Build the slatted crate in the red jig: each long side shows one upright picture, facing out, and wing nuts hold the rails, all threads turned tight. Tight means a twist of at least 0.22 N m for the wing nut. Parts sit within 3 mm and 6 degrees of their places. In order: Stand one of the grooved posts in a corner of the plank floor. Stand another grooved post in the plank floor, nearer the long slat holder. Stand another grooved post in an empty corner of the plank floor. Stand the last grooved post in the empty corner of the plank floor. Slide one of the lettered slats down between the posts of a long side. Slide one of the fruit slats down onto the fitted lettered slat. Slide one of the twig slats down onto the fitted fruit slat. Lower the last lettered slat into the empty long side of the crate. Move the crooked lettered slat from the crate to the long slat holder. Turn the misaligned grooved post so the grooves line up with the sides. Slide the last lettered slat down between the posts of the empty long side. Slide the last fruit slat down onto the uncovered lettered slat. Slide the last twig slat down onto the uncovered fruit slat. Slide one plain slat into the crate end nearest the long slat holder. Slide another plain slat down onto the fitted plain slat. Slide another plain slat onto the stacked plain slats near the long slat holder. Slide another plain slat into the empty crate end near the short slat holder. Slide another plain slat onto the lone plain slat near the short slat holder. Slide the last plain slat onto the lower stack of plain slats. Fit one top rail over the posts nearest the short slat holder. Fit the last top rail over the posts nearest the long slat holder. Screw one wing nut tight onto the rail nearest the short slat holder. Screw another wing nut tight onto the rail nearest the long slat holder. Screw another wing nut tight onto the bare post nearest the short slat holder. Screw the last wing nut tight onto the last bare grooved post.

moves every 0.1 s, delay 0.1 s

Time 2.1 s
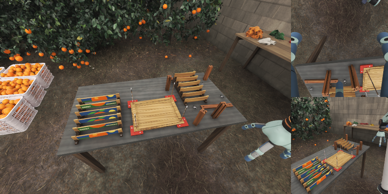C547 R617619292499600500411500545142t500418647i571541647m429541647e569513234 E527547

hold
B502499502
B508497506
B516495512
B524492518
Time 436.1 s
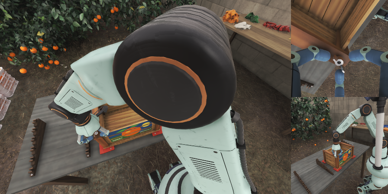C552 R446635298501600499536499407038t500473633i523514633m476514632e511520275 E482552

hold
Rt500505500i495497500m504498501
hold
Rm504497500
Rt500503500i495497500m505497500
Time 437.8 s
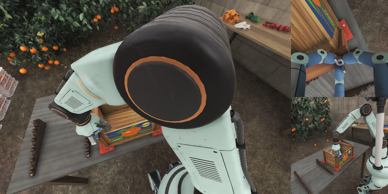C552 R446635298501600499418500442015t500487634i513508633m485509632e511520275 E482552

R499501499500559500500t500508493i490493492m510495494
R499501499500558500500t500515487i480488483m519490485
R498500500500558500500t500520483i475485475m524487478
R498499500500558500500m521489481
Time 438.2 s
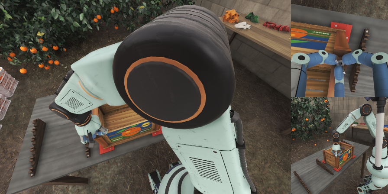C552 R446635298501600499403501526010t500489632i512507632m487506630e511520276 E482552

R499499501500559500500t500518485
R499499501500558500500m522490481
R499499501500558500500
R500499501500558500500
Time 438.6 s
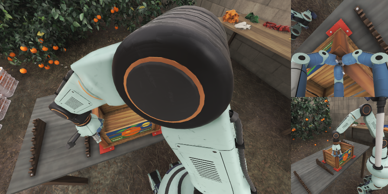C552 R446635298501600499457501590009t500489632i511507632m487506630e511520276 E482552

R500499501500559500500
R500499501500558500500
R501499501500558500500
R501499501500558500500
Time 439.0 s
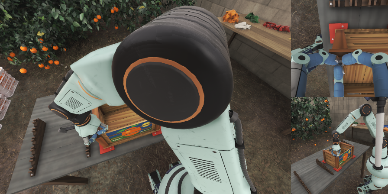C552 R446635298501600499542501591009t500489632i511507632m487506631e511520276 E482552

R502499501500557500500
R502499501500559500500
R502499501500559500500
R501499501500554500500i476485476m522491481
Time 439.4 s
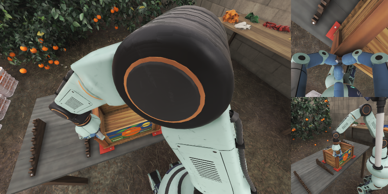C552 R446635298500600499593500537009t500489632i511507632m487505631e511520276 E482552

R501499500500534500500
hold
R501499500500502500500
hold
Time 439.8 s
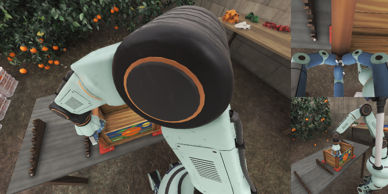C552 R446635298500600499599500485009t500489632i511507632m487506631e511520275 E482552

Rt500514489i481488483m518493487
Rt500505497i493495495m507498496
Rt500499500i501500500m499500500
Rt500497500i503502500m497502500
Rt500495500i504503500m495503500
Rt500484499i512507500m487509501
Rt500483499i510505500m487510501
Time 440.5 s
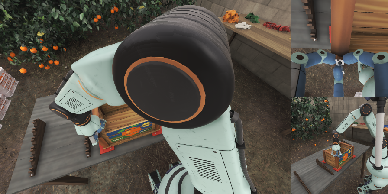C552 R446635298500600499599500485015t500486633i514509632m485506631e511520276 E482552

Rt500489500i507503500m493506501
Rt500498500m500501501
hold
Rt500502500
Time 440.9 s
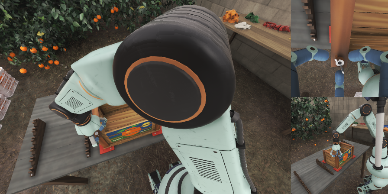C552 R446635298500600499599500485039t500472633i523513632m476514632e511520276 E482552

hold
hold
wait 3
R500500500500496500500
R500500500500477500500
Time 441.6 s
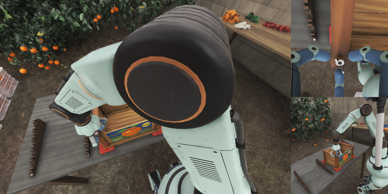C552 R446635298500600499599500488037t500473633i523513632m477513633e511520276 E482552

R500500500500457500500
R500500500500448500500
R500500500500446500500
R500500500500446500500
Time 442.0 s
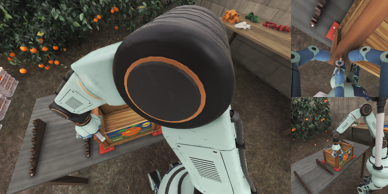C552 R446635298500600499583500556037t500473633i523513632m477513633e511520276 E482552

R500500500500446500500
R500500500500446500500
R500500500500446500500
R500500500500445500500
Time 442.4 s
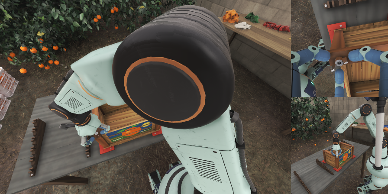C552 R446635298501600499527500596037t500473633i523513632m477513633e511520276 E482552

R500500500500445500500
R500500500500446500500
R500500500500446500500
R500500500500446500500
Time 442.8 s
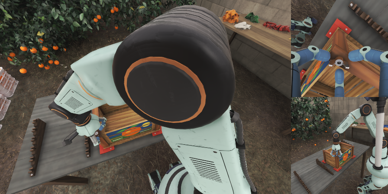C552 R446635298500600500439501579037t500473633i523513632m477513633e511520275 E482552

R500500500500446500500
R500500500500445500500
R500500500500445500500
R500500500500446500500
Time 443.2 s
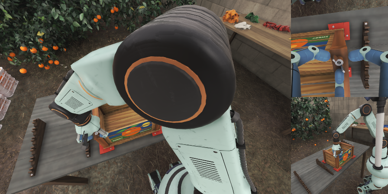C552 R446635298500600499402500520037t500473633i523513632m477513633e511520276 E482552

R500500500500446500500
R500500500500446500500
R500500500500446500500
R500500500500446500500
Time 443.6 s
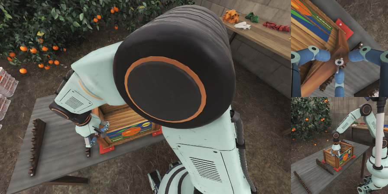C552 R446635298500600499425500434037t500473633i523513632m477513633e511520276 E482552

R500500500500446500500
R500500500501445500500
R500500500501446500500
R500500500500445500500
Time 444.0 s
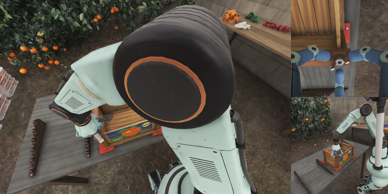C552 R446635298501600500496500400037t500473633i523513632m477513633e511520275 E482552

R500500500500450500500
R500500500500469500500
R500500500500489500500
R500500500500498500500
